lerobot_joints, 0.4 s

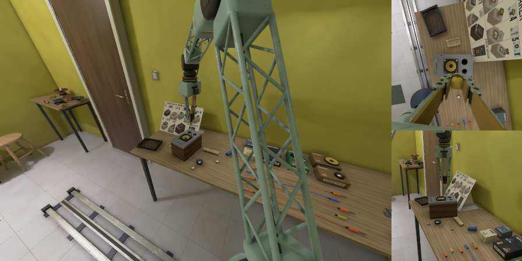R joints 9 31 87 0 62 -31, 828 -123 313, 0 0 -100, 37 -93 0, 30. Torso joints 31. Base. Head -24 32. Camera 62 174 722, 77 -34 -54, -40 -92 0
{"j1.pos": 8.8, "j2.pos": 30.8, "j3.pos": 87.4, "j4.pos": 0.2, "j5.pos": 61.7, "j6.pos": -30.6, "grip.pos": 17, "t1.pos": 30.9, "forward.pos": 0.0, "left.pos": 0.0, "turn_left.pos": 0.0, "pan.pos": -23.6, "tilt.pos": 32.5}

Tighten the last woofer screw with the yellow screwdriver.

{"j1.pos": 8.7, "j2.pos": 30.6, "j3.pos": 87.7, "j4.pos": 0.2, "j5.pos": 61.6, "j6.pos": -67.9, "grip.pos": 13, "t1.pos": 30.9, "forward.pos": 0.0, "left.pos": 0.0, "turn_left.pos": 0.0, "pan.pos": -23.6, "tilt.pos": 32.5}
